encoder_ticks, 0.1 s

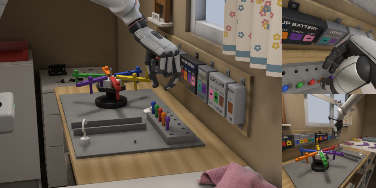R joints 24 20 91 -25 40 13, 684 -290 174, -1 1 -100, 78 -62 -2, 23, tips 21 44 176, 34 89 178, 8 88 178, -14 57 94, -30 56 84. Torso joints 443. Base. Camera 243 -1760 583, 23 93 -28, 97 -24 0
2322,2281,3082,1766,2501,2201,23,21,44,176,34,89,178,8,88,178,-14,57,94,-30,56,84,443,0,0,2048

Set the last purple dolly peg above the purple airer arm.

2373,2323,3062,1836,2453,2113,22,21,44,176,34,88,178,8,88,178,-14,57,94,-30,56,84,443,0,0,2048
